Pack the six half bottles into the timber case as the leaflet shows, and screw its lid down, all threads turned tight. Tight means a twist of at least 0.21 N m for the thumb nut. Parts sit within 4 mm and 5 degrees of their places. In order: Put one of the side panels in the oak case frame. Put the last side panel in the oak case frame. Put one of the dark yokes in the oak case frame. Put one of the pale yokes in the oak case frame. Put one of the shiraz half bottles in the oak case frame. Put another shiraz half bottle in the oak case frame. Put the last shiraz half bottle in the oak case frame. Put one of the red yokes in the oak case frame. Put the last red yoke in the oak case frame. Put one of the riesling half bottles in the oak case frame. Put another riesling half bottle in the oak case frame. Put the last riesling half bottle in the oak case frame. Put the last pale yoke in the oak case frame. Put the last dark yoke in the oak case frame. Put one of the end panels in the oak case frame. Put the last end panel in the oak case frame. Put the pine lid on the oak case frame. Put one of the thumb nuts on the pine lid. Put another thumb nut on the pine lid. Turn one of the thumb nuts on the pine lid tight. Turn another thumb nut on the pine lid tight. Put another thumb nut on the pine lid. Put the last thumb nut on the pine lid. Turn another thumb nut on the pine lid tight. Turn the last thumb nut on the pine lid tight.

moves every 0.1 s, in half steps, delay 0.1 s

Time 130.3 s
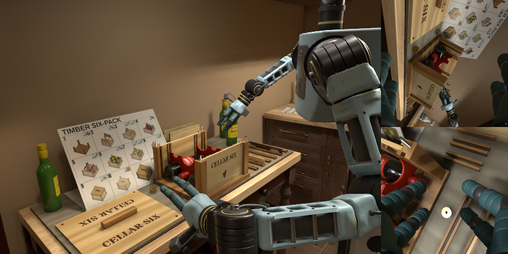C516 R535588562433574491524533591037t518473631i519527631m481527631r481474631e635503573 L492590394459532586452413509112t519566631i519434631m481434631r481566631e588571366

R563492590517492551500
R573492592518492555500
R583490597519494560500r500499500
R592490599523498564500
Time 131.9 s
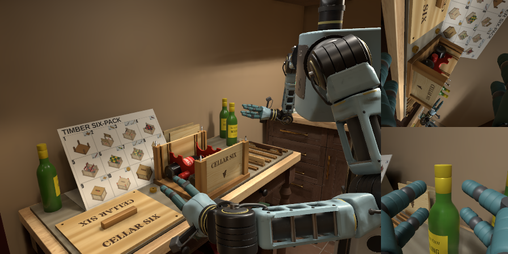C516 R567581611402482507507500600037t518473631i519527631m481527631r481473631e620521577 L492590394459532586452413510112t519566631i519434631m481434631r481566631e588571366

R496500497500500502500
hold
hold
hold
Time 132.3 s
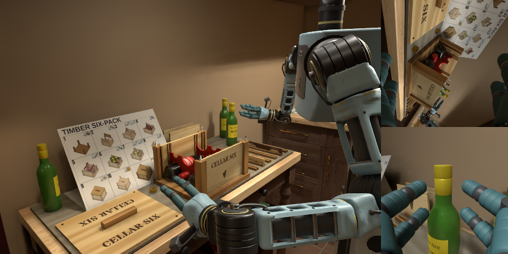C516 R566581611402481507507500600037t518473631i519527631m481527631r481473631e619522577 L492590394459532586452413509112t519566631i519434631m481434631r481566631e588571366

R500498498
hold
hold
R499498496
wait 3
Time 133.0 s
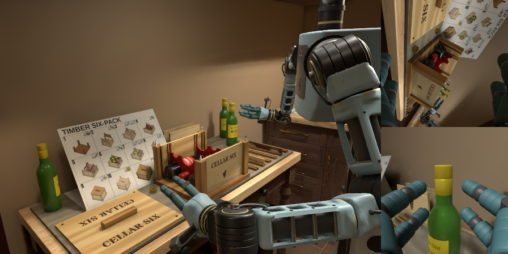C516 R565581611402481507507500600037t518473631i519527631m481527631r481473631e619522577 L492590394459532586452413509112t519566631i519434631m481434631r481566631e588571366

hold
R484496498
R468494499
R449494501
R441496501502500498500
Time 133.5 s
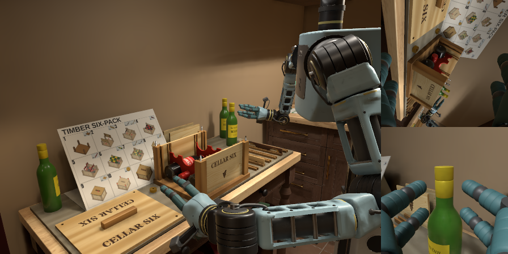C516 R562581611402480507507500600037t518473631i519527631m481527631r481473631e619521578 L492590394459532586452413509112t519566631i519434631m481434631r481566631e588571366

R443498502
R451498501
R468498499
R482498499500500500500
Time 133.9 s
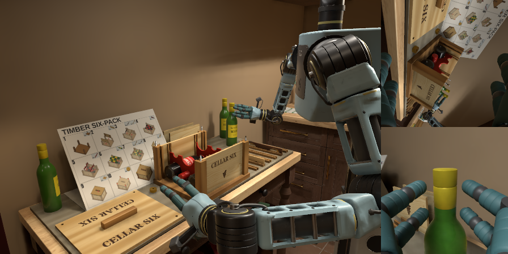C516 R554581611402481507507500600037t518473631i519527631m481527631r481473631e618522578 L492590394459532586452413509112t519566631i519434631m481434631r481566631e588571366

R494498499
hold
hold
Rt500505500i500494500m500494500r500505500
Rt500511500i500488500m500488500r500511500
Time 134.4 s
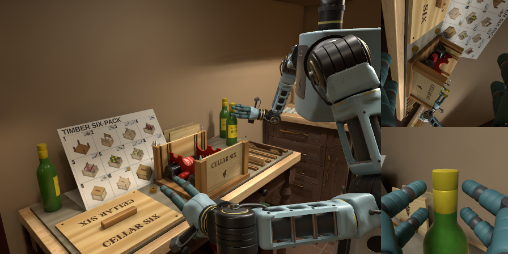C516 R552581611402481507507500600037t518473631i519527631m481527631r481473631e617522578 L492590394459532586452413509112t519566631i519434631m481434631r481566631e588571366

Rt500511500r500511500
Rt500501500i500496499m500496499r500504499
Rt500509496i500482492m500482492r500515494
Rt500519491i500468483m500468483r500529485
R500494498t500524488i500464478m500464478r500535479
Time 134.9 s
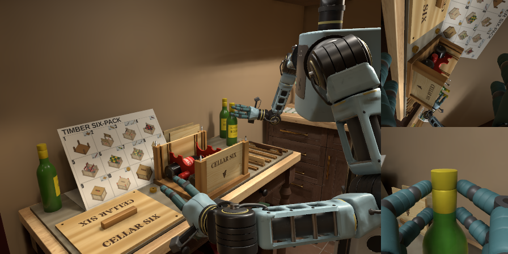C516 R552581612402481507507500600022t518481630i519519631m481519631r481481630e617522578 L492590394459532586452413510112t519566631i519434631m481434631r481566631e588571366

R500476498i500465479r500534480
R499454494503498496500t500522489
R480432469510494485500r500533481
R459422433519490470500m500465479
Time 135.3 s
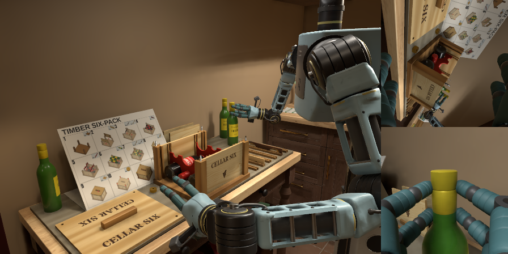C516 R552579612402482507507500600020t518481629i519518630m481518630r481482630e619520578 L492590394459532586452413510112t519566631i519434631m481434631r481566631e588571366

R434426397526484459500e587396471
R420432373531480454500
R409444361534476450500
R406454357532474450500
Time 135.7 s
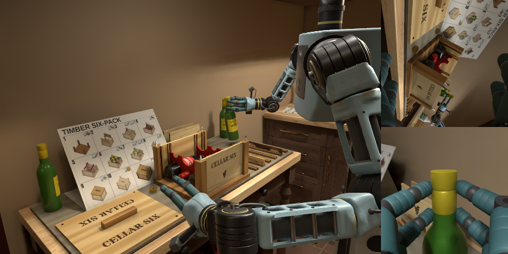C516 R544570600400499501501489599020t518481629i519518630m481518630r481482630e630505575 L492590394459532586452413509112t519566631i519434631m481434631r481566631e588571366

R406464355530474450500
R408472355527474452500
R414476360527476453500
R419480369525478455500
